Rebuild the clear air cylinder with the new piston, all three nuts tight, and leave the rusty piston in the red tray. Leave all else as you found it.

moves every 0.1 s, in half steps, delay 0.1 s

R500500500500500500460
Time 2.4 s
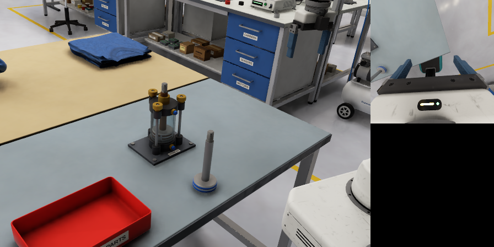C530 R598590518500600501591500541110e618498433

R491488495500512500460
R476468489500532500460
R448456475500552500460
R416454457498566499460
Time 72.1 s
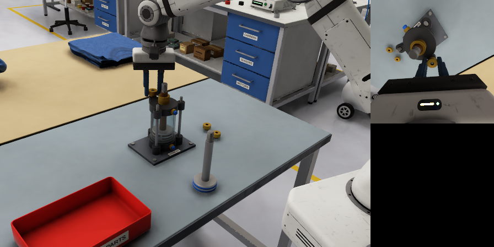C530 R485616487500600500408500462025e561525445

R500498500500424500507
R500498500500468500500
R500500500
R500500500500508500500
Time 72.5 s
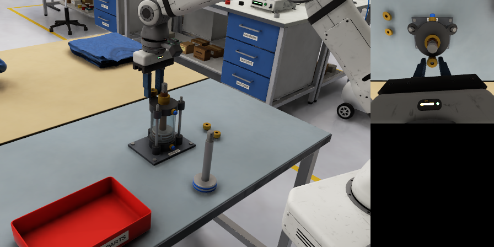C530 R485615487500600500434500425032e561525445

R500500500500552500500
R500500500500596500500
R500500500500620500500
R500500500500626500500
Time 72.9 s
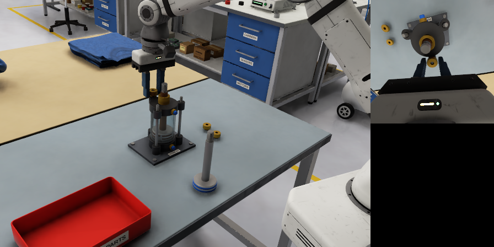C530 R485616487500600500408500461032e561525445

R500500500500626500500
R500500500500626500500
R500500500500626500500
R501498498500626500500
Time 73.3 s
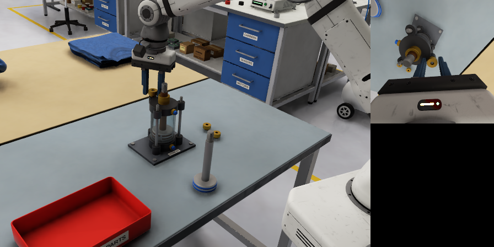C530 R485616487499600500412499548032e561525445

R501498498500626500500
R500498500500626500500
R500500500498626499500
R500500500498626499500
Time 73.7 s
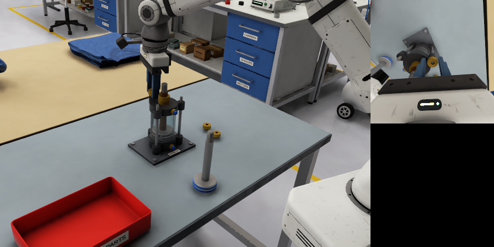C530 R485615487499600500483500599032e561525445

R500500500500626500500
R500500500501626498500
R500500500500626500500
R500500500500626500500
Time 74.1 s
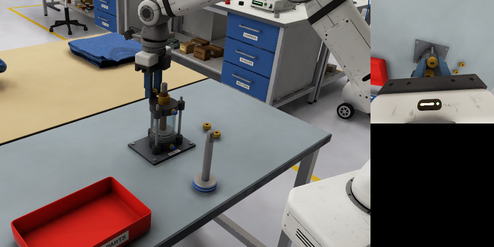C530 R485616487500600500567500575032e561525445

R503498499500626500500
R501498498500626500500
R500500500500626500500
R500500500500626500500
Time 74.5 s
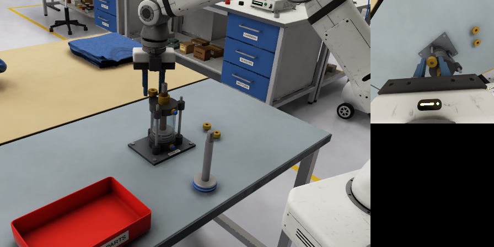C530 R485616487500600500599500483032e561525445

R500500500500626500500
R500500500500626500500
R500500500500626500500
R500500500500626500500
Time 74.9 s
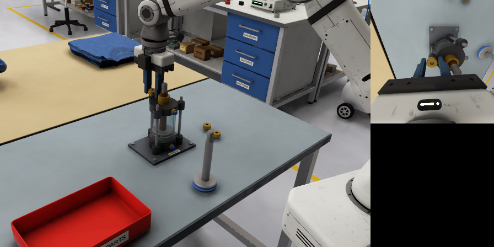C530 R485616487500600500558500418032e561525445

R500498500500626500500
R500498500500618500468
R500498500501576498500
R500500500501530498500
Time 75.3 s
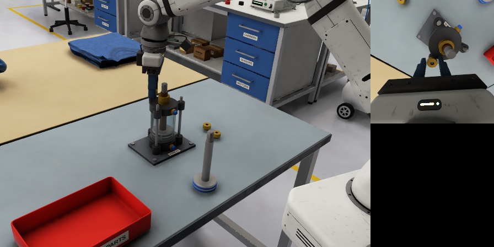C530 R485616487499600500477500403032e561525445

hold
hold
hold
R500500500500492500500
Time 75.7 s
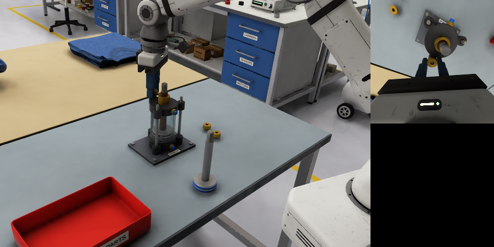C530 R485615487500600500471500404025e561525445

R500500500500450500500
R500500500500404500500
R500500500499380502500
R500500500499376502500
